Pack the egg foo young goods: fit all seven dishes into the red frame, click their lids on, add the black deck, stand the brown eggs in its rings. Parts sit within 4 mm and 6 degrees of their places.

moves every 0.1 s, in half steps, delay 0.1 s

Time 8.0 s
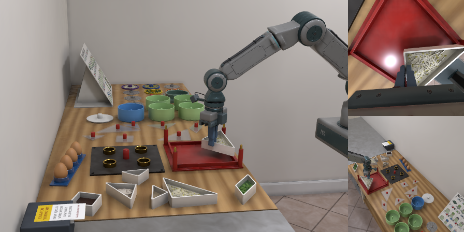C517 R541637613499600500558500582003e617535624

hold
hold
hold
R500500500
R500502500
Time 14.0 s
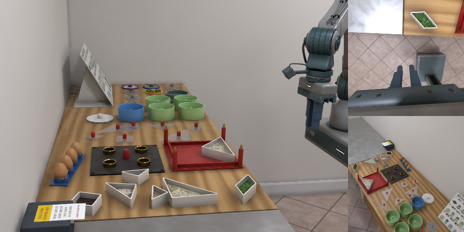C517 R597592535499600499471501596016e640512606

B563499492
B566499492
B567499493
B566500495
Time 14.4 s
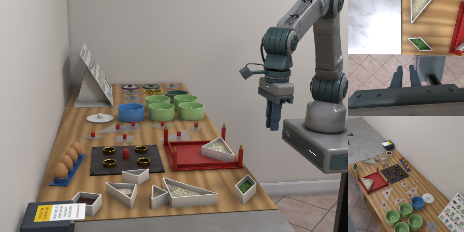C517 R566592531499600499473501596016e611512601

B564500494
B561500494
B555500493
B548500494
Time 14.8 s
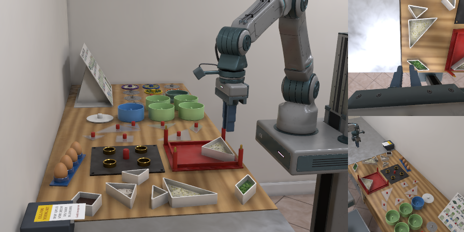C517 R537593527500600499475501597016e584512597

B540500495
B531500496
B520500498
B509500499
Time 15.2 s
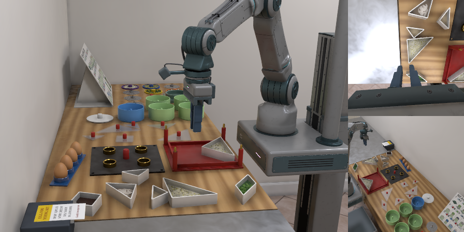C517 R521593526500600499476501597016e572512595

hold
hold
hold
hold
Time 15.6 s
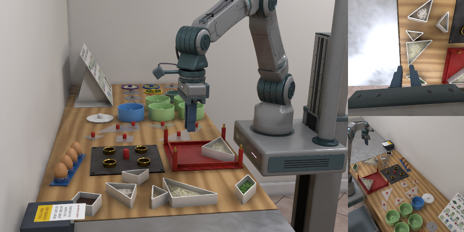C517 R519592526499600499477501597016e569512595

R500502500
R500512500e500514500
R500530500e500530500
R500544500e500540500
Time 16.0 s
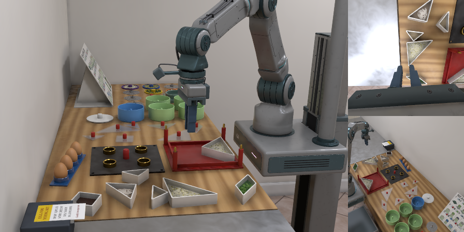C517 R519595526499600499476501597016e569515595

R500548500e498542500
R500546502e500542500
R500538502e502540500
R502522500e501532502
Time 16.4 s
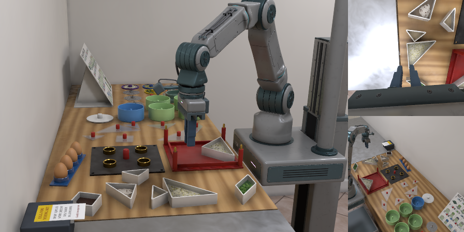C517 R519605526499600499476501597016e569524595

R500506500
hold
hold
hold
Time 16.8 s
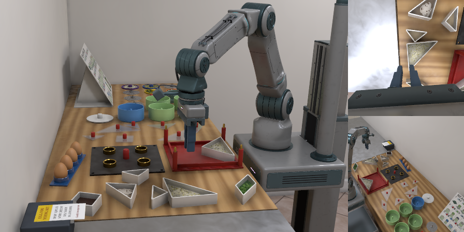C517 R519606526499600499476501597016e569526595

hold
R500506502
R500518502
R499542504
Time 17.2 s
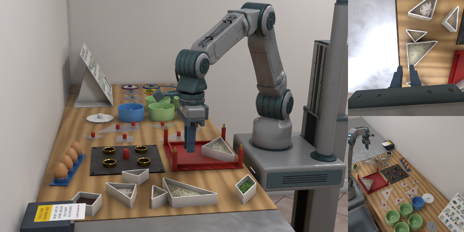C517 R519608526499600499476501597016e569526595

R501568504
R501586504
R501594506
R501590506
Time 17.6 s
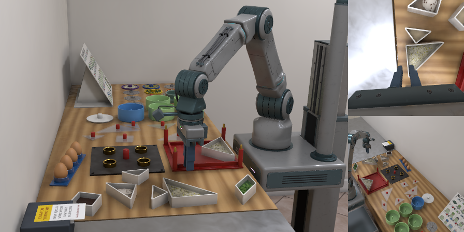C517 R519626527500600499476501597016e566529591

R501578504
R501554502
R500528502
R500510502
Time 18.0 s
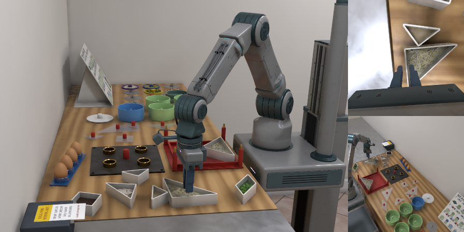C517 R519638527500600499477501597016e564533588

hold
R502500499
hold
R500500500
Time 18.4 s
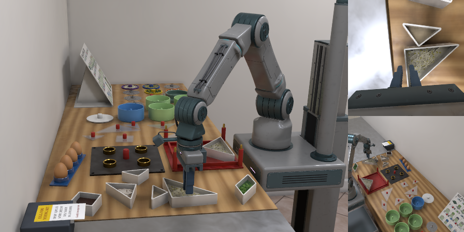C517 R519639527499600499477501597016e564533587

R498508500
R498516501
R500524500
R500526500
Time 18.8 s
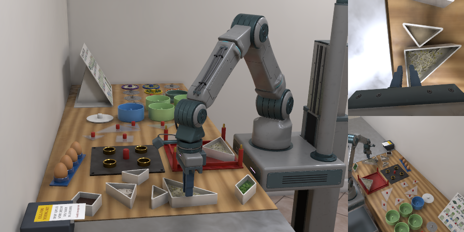C517 R519642527499600499477501597016e563534586

R500522500
R500514500
hold
R500502500500500500484
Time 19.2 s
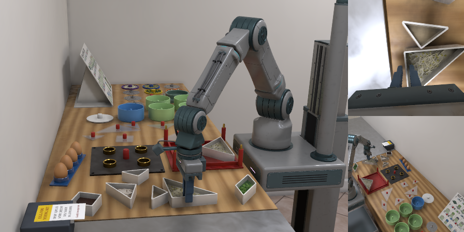C517 R519645527499600499477501597016e562536585

hold
R500500502
hold
R500498502
R500490500
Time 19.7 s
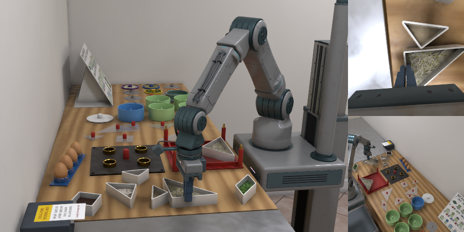C517 R519645527500600499476501597003e562536585

R500476500
R500448500
R499424504502502500500
R501414515502510500500
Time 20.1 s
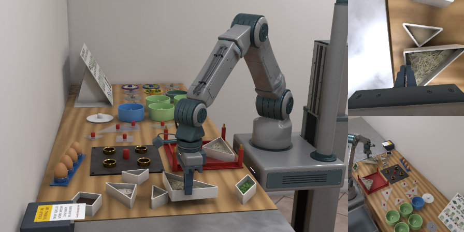C517 R518635528499600499477501597003e564532589

R504418528500522500500
R505440550500542500500
R504466571500558500500
R506486579500568500500
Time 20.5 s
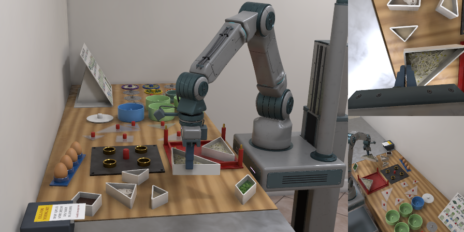C517 R519623538499600499507501600003e571524598

R507494584502572499500
R508498586502572499500
R506498586502572500500
R506498588502572500500
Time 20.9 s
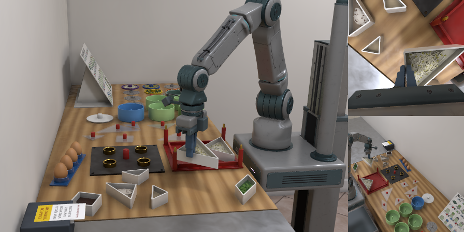C517 R521622556499600499558501581003e577517607

R508498586500572500500
R508498586500572500500
R508498586502572499500
R506500586502572499500
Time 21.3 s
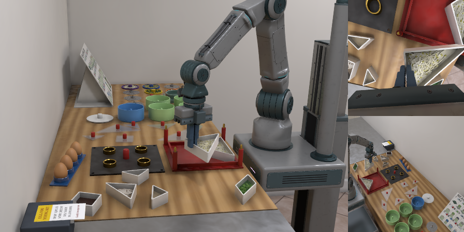C517 R522622575499600499592501539003e582513617

R506500586502572500500
R506498586500572500500
R506498586500572498500
R507498584500572498500
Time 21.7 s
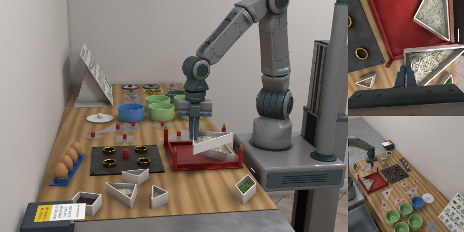C517 R524622594499600499599501485003e586510627

R508500580500568500500
R505504565500554500500
R504512546502538499500
R503534523502522499500
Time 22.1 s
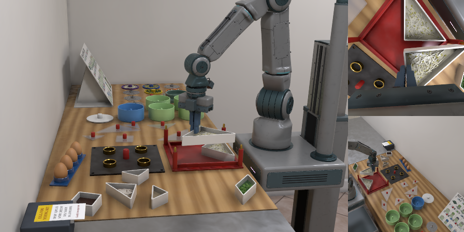C517 R525624608499600500584501446003e589509634

R502554509500508500500
R500550502500502500500
R500532500
R502512500
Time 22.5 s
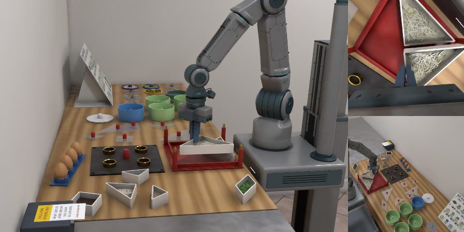C517 R525634609499600500582501442003e583511627

hold
R500498500
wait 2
R500500500
R500504498
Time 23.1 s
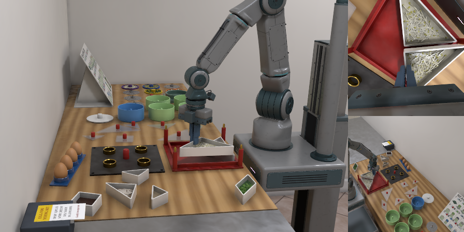C517 R525634609499600500582501442003e583511627

R502506499
R502508500
R500508500
R500508500
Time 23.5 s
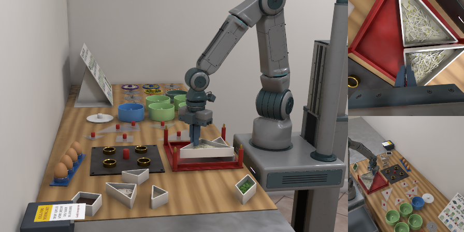C517 R525636609499600500582501443003e582512625

R500508502
R499508504
R500508502
R500508502
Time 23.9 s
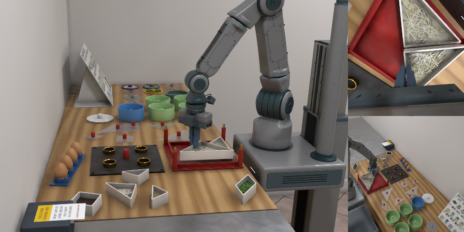C517 R525638610499600500582501443003e580512623

R500508502e495504486
R500510500498500500500
R500510498
R502508500
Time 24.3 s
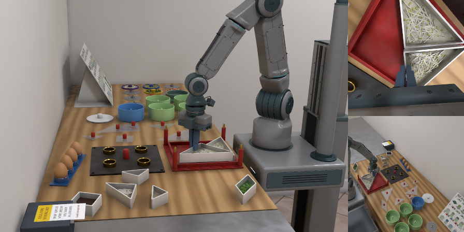C517 R525641610499600500582501442003e579513621

R502508500
R502508499
R502508499
R502508500
